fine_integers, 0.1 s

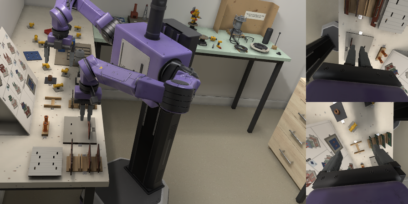R 348 -236 181, 0 0 -100, -80 61 0, 94. L 400 99 122, 0 0 -100, 88 -47 0, 15. Base. Camera 949 954 863, -61 -59 -53, -76 62 19
34833,-23639,18143,13931,-28126,-14,9400,39983,9866,12183,26899,16164,-26,1474,0,0,0

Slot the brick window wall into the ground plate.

34800,-23656,18109,13930,-28117,-11,9400,44370,13959,12271,26929,16172,35,1474,0,0,2
